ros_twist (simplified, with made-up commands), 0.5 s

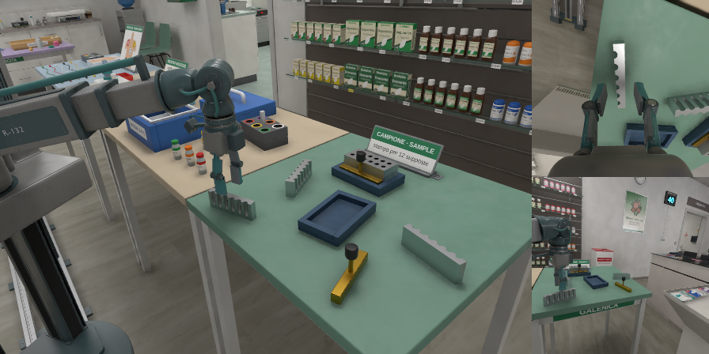R 589 222 938, 0 0 -100, 17 98 0, 42. Base. Camera 991 -391 1340, -40 78 -48, 91 41 -7

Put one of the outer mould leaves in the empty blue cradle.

twist: {linear: {x: 0.000, y: 0.000, z: -0.062}, angular: {x: 0.00, y: 0.00, z: 0.00}}
gripper: {position: 0.042}
cmd_vel: {linear: {x: 0.000, y: 0.000}, angular: {z: 0.000}}
